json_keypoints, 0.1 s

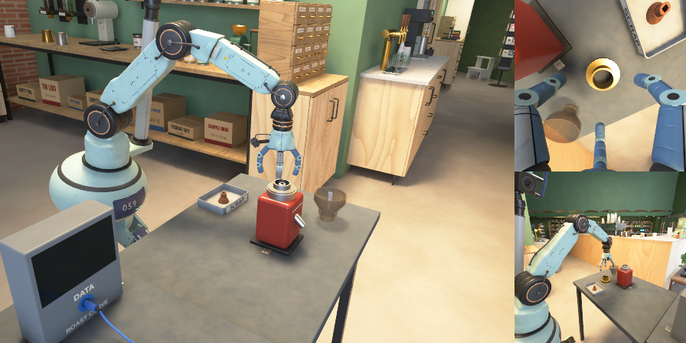R 530 152 134, 0 -1 -100, -46 89 -1, 110, tips 0 -63 147, 54 31 147, -55 31 146. Base. Camera 1003 -848 626, -44 80 -40, 86 50 5
{"arm": {"points": [530.6, 152.8, 253.6, 560.1, 94.4, 133.9, 500.7, 209.6, 133.3], "thumb": [0.0, -62.8, 146.7], "index": [54.3, 31.2, 146.5], "middle": [-54.7, 31.4, 146.4]}, "base": [0.0, 0.0, 0.000]}

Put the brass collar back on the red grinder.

{"arm": {"points": [527.4, 157.7, 217.6, 557.4, 99.6, 97.9, 497.0, 214.3, 97.3], "thumb": [0.0, -62.7, 146.6], "index": [54.7, 31.2, 146.5], "middle": [-54.9, 31.1, 146.2]}, "base": [-0.2, 0.2, 0.000]}
